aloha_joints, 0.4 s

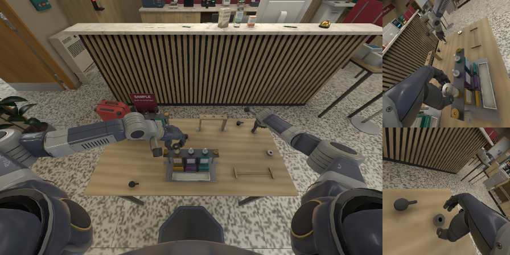R joints 44 66 -99 46 39 -49 73, 631 -433 45, 0 1 -100, 71 -71 0, 54, tips 15 12 124, 24 81 125, 6 81 125, -10 40 66, -21 39 59. L joints 52 80 -103 114 71 -46 7, 405 72 197, 0 0 -100, -51 86 0, 28, tips 15 -26 125, 24 -70 125, 7 -68 125, -11 -43 56, -22 -42 51. Torso joints 646. Base. Head 0 52. Camera 109 -1 720, 61 0 -79, 0 -100 0
[0.906, 1.398, -1.799, 1.996, 1.244, -0.796, 0.119, 0.29, 0.015, -0.026, 0.125, 0.024, -0.070, 0.125, 0.007, -0.068, 0.125, -0.011, -0.043, 0.056, -0.022, -0.042, 0.051, 0.773, 1.146, -1.727, 0.811, 0.681, -0.851, 1.272, 0.56, 0.015, 0.012, 0.124, 0.024, 0.081, 0.125, 0.006, 0.081, 0.125, -0.010, 0.040, 0.066, -0.021, 0.039, 0.059, 0.646, 0.000, 0.000, 0.000, 0.001, 0.907]

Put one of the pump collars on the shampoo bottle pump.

[0.910, 1.340, -1.853, 1.956, 1.199, -0.759, 0.093, 0.14, 0.017, -0.043, 0.120, 0.023, -0.059, 0.123, 0.006, -0.060, 0.122, -0.010, -0.043, 0.056, -0.021, -0.041, 0.051, 0.774, 1.146, -1.727, 0.811, 0.681, -0.851, 1.272, 0.56, 0.015, 0.012, 0.124, 0.024, 0.081, 0.125, 0.006, 0.081, 0.125, -0.010, 0.040, 0.065, -0.022, 0.039, 0.059, 0.646, 0.000, 0.000, 0.000, 0.001, 0.907]
